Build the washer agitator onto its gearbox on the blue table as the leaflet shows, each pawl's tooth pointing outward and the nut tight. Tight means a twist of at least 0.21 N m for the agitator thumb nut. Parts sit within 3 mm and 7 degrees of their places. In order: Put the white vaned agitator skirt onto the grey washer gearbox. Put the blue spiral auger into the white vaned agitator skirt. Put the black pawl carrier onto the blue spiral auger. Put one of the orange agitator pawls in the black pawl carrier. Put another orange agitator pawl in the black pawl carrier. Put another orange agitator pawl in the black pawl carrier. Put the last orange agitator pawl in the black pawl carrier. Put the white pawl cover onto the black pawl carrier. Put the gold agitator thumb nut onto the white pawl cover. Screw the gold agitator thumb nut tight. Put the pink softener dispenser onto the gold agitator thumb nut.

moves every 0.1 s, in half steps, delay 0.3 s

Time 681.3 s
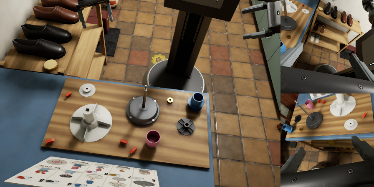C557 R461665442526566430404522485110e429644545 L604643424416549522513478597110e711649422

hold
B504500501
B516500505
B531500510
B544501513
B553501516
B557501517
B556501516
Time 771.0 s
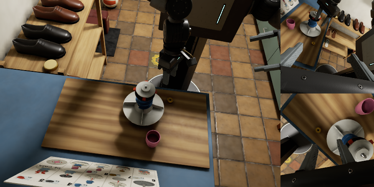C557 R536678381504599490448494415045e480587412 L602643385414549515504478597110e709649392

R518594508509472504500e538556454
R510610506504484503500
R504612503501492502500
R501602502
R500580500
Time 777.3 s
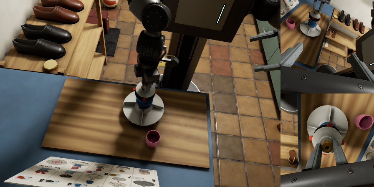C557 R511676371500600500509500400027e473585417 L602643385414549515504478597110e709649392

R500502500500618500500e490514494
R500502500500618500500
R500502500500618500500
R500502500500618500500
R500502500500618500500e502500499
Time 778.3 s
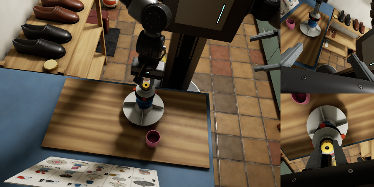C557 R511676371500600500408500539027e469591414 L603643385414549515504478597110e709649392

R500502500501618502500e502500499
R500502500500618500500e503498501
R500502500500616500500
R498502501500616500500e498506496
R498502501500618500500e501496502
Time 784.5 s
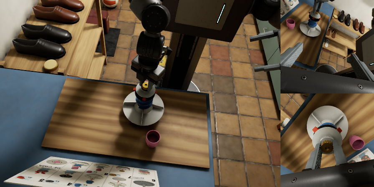C557 R511677371500600500579500439027e476581418 L602643385414549515504478597110e709649392

R500500500500618500500
R500500500498620501500
R500500500500618500500
R500500500500618500500
R500500500500620500500e491514496
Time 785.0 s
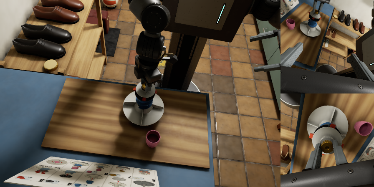C557 R511677371500600500522500403027e474584417 L602643385414549515504478597110e709649392

R500500500500620500500
R500500500500620500500
R500500500500620500500
R500500500500620500500
R500500500500620500500e494512494
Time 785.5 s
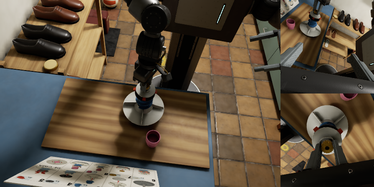C557 R511677371500600500427500432027e471588415 L603643385414549515504478597110e709649392

R500500500501618502500
R500500500501620502500e504498498
R500500500500620500500e503496501
R500500500500620500500
R500500500500620500500e500502500
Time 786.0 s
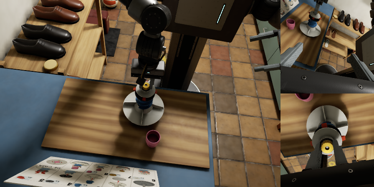C557 R511677371500600500404500529027e469591414 L602643385414549515504478597110e709649392

R500498500500620500500e504494503
R500498500501618502500
R500498500501618502500e502498499
R500498500500620500500e504494503
R500498500500620500500
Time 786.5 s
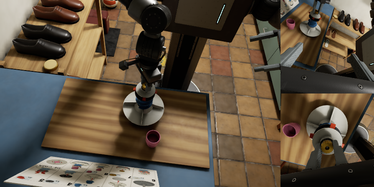C557 R511677371500600500477500597027e469591414 L602643385414549515504478597110e709649392

R500498500500620500500e497504499
R500498500500620500500e501496502
R500498500500620500500
R500498500500602500500e499504498
R500498500500560500500
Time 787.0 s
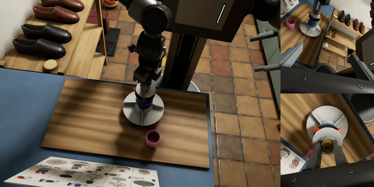C557 R511677371500600500573500569027e469591414 L602643385414549515504478597110e709649392

hold
hold
R500498500500500500500
R500498500500500500510
hold
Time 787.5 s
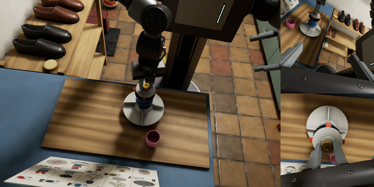C557 R511677371500600500598500518027e469592414 L602643385414549515504478597110e709649392

hold
hold
R498500501500498500500
R498500501500462500500
R500500500500418500500
R501500502500390500500e510482506
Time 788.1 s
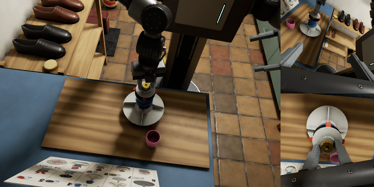C557 R511677371500600500598500518037e469592414 L602643385414549515504478597110e709649392

R501500502500380500500
R500500500500380500500
R500500500500380500500e511484508
R500500500500380500500
R500500500500380500500
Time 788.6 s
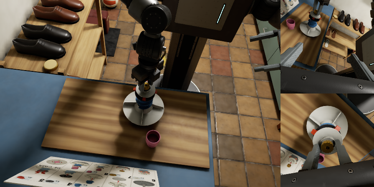C557 R511677371500600500557500582037e470589415 L602643385414549515504478597110e709649392

R500498500500382500500e511480508
R500498500500382500500
R498500501500380500500
R498500501500380500500
R500500500500382500500e502498504
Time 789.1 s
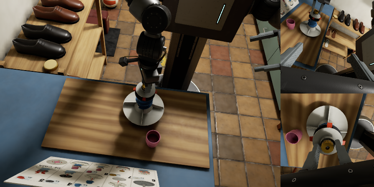C557 R511677371500600500458500591037e474584417 L602643385414549515504478597110e709649392

R500500500500380500500
R500500500502380499500e495506498
R500500500500380500500
R500500500499380498500
R498500501500380500500e498500501
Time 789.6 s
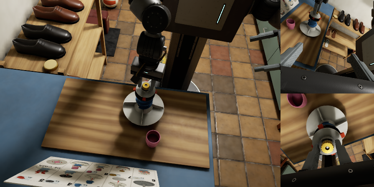C557 R511677371499600500400499509037e475583417 L602643385414549515504478597110e709649392

R501498502500380500500
R500500500500380500500e496504497
R500500500500380500500
R500500500502380499500
R501500502502380499500e497504499
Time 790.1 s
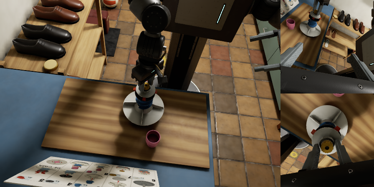C557 R511677371500600500442500418037e474583417 L602643385414549515504478597110e709649392

R500498500500380500500
R498500501500380500500
R498500501500384500500
R500500500500418500500
R500500500500462500500
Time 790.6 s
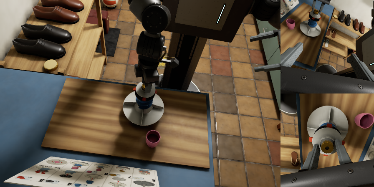C557 R511677371500600500542500409037e475583418 L602643385414549515504478597110e709649392

R500500500
R500500500500500500463
hold
hold
hold
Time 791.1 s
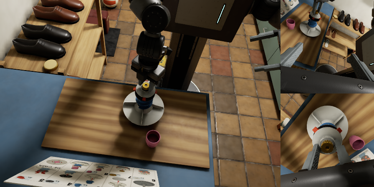C557 R511677371500600500579500439037e476581418 L602643385414549515504478597110e709649392

R500500500500504500500
R500500500500538500500
R500500500500582500500
R500500500500610500500
R500500500500618500500
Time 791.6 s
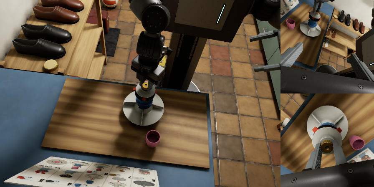C557 R511677371500600500578500438026e476581418 L602643385414549515504478597110e709649392

R500500500500620500500
R500500500500620500500e490512494
R500500500500620500500
R500500500500620500500
R500500500500620500500
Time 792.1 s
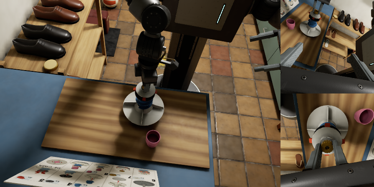C557 R511677371500600500502500400026e472586416 L602643385414549515504478597110e709649392

R500500500500620500500
R500500500500620500500e494514494
R500500500501620502500
R500500500501620502500
R500500500500622500500e503498501
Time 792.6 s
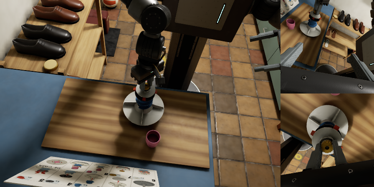C557 R511677371500600500410500457025e469591414 L602643385414549515504478597110e709649392

R500500500501622502500
R500500500501620502500e504500498
R499500498500618500500e504494503
R499500498500618500500
R500498500501620502500e501502497
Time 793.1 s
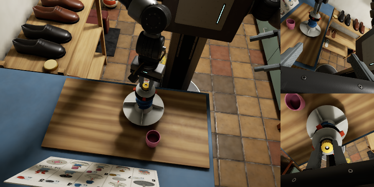C557 R511677371500600500418500557025e469592414 L603643385414549515504478597110e709649392

R500498500501620502500e503496501
R498498501500620500500e505492502
R498498501500620500500
R498498501500620500500e503498501
R498498501500618500500e505494502
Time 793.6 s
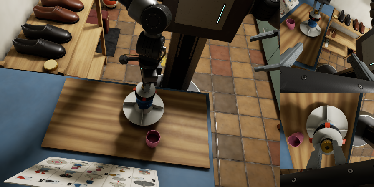C557 R511677371500600500508500600025e469591414 L602643385414549515504478597110e709649392

R498498501500620500500
R498498501500618500500e495510496
R498498501500582500500
R500498500500538500500
hold
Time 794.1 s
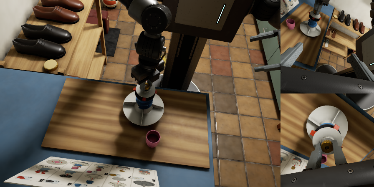C557 R511677371500600500590500543025e468592414 L603643385414549515504478597110e709649392

hold
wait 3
R498496501
hold
hold
R498496501500500500511
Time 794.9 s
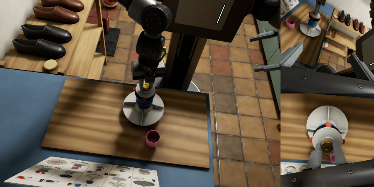C557 R511677371500600500598500518025e468593414 L602643385414549515504478597110e709649392

hold
hold
R501500502
R501502502500482500500
R500500500500440500500
R500500500500402500500e509484504
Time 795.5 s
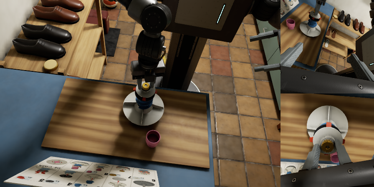C557 R511677371500600500598500517036e468593414 L602643385414549515504478597110e709649392

R500500500500384500500
R501498502500380500500
R500500500500380500500e513484507
R500500500500380500500
R500498500500382500500
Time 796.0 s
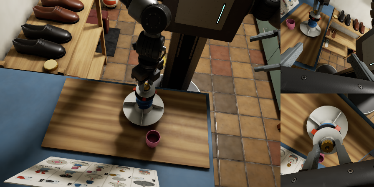C557 R511677371500600500557500582036e469590415 L602643385414549515504478597110e709649392

R500498500500380500500e513482507
R500500500500380500500
R500500500500380500500
R500500500500380500500e514482508
R498500501500380500500e507488505
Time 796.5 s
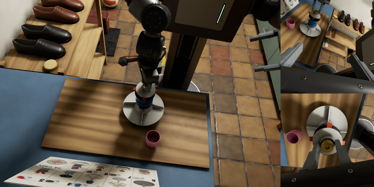C557 R511677371500600500458500591036e473585416 L602643385414549515504478597110e709649392

R501500502500382500500
R501500502500380500500
R500500500500380500500e498500501
R500498500500380500500
R498500501500380500500
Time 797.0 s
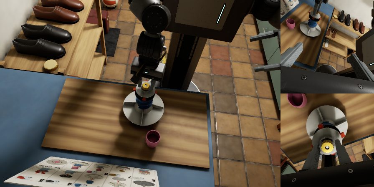C557 R511677371500600500400500509036e475583417 L602643385414549515504478597110e709649392

R500500500500380500500e495506498
R500498500502380499500
R500500500502382499500
R498500501500380500500e496502500
R500500500499380498500
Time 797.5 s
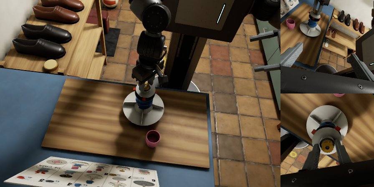C557 R512677371500600500443500418036e474583417 L603643385414549515504478597110e709649392

R500500500500380500500e496504500
R498500501500380500500
R500500500500380500500
R500498500500398500500
R500498500500440500500
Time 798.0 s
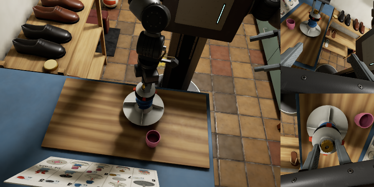C557 R511677371500600500542500409036e474583418 L602643385414549515504478597110e709649392

hold
hold
R500500500500502500464
hold
hold
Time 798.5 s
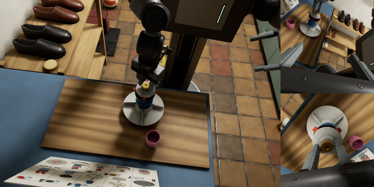C557 R511677371500600500579500439036e476582418 L602643385414549515504478597110e709649392

hold
R500500500500516500500
R500500500500560500500
R500500500500598500500
R500500500500616500500
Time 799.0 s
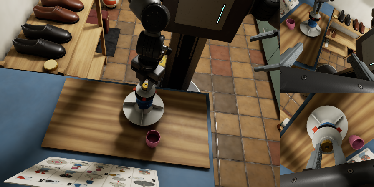C557 R511677371500600500577500436025e475582418 L602643385414549515504478597110e709649392

R500500500500618500500
R500500500500620500500
R500500500500620500500
R500500500500622500500e492514493
R500500500500622500500
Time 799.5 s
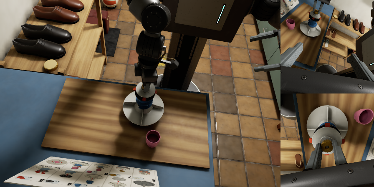C557 R511677371500600500492500400025e472586416 L602643385414549515504478597110e709649392

R500500500500620500500
R500500500500618500500
R500500500500620500500
R500500500500620500500e499502498
R500500500500620500500e505492502
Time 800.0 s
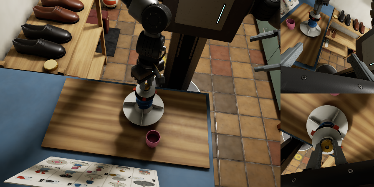C557 R511677371500600500410500457025e469591414 L602643385414549515504478597110e709649392

R500500500500620500500
R500500500500618500500e503498501
R500500500500620500500e504494503
R500500500500622500500
R500500500500620500500e498506496
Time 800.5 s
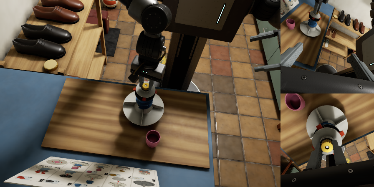C557 R511677371500600500417500556025e469591414 L602643385414549515504478597110e709649392

R500500500500618500500e503496501
R500500500500620500500
R498500501500620500500e500502500
R498500501500620500500e504494503
R498500501500620500500
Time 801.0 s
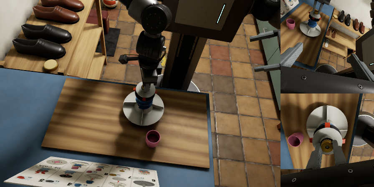C557 R511677371500600500498500600025e469591414 L602643385414549515504478597110e709649392

R498500501500620500500e498506496
R498500501500620500500e503496501
R498500501500602500500
R500500500500558500500
R500500500500520500500e503496501
